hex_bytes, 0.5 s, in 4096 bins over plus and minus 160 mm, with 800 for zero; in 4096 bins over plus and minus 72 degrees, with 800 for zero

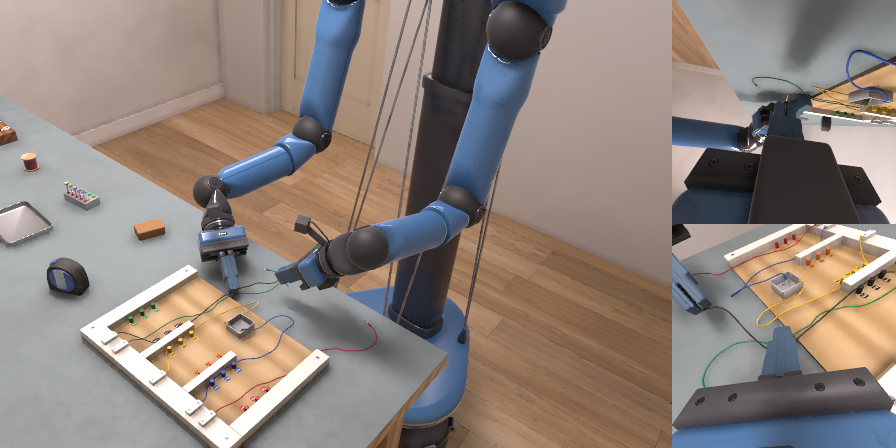R -161 803 894, 32 46 -83, -93 -2 -37, 0. L -57 760 885, -66 64 39, -52 -3 -85, 2. Camera 821, 3 58 81, 100 -6 0

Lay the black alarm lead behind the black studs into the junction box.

800801800800800800FF978DC728C660C6C368EFFA
